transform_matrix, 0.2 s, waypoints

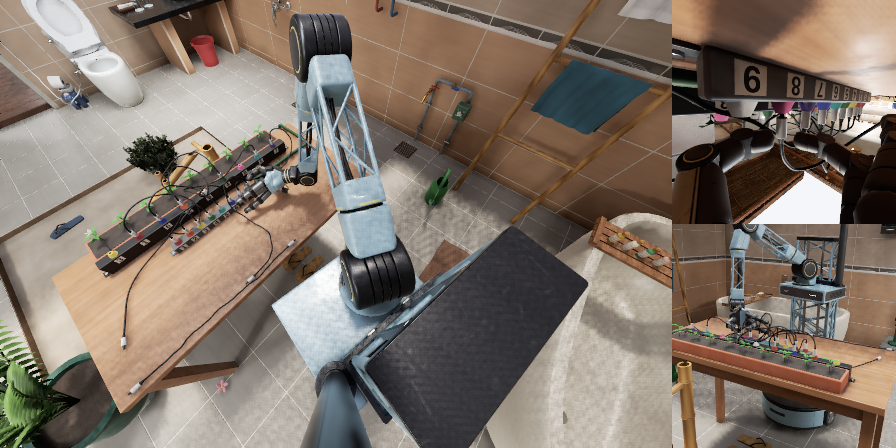R 722 85 80, 59 78 -22, -80 61 0, 22, tips 0 -24 158, 30 122 159, 0 22 160, -30 122 160. Base. Camera -8 163 831, 39 -30 -87, -61 -79 0
matrix: -0.137 -0.795 0.591 0.722 -0.176 0.606 0.775 0.085 -0.975 0.002 -0.224 0.080; gripper: 0.022; thumb: 0.000 -0.024 0.158; index: 0.030 0.122 0.159; middle: 0.000 0.022 0.160; ring: -0.030 0.122 0.160
base: 0.000 0.000 0.000

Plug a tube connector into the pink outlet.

matrix: -0.138 -0.795 0.590 0.725 -0.176 0.606 0.776 0.089 -0.975 0.003 -0.224 0.084; gripper: 0.024; thumb: 0.000 -0.025 0.158; index: 0.030 0.125 0.157; middle: 0.000 0.021 0.160; ring: -0.030 0.125 0.157
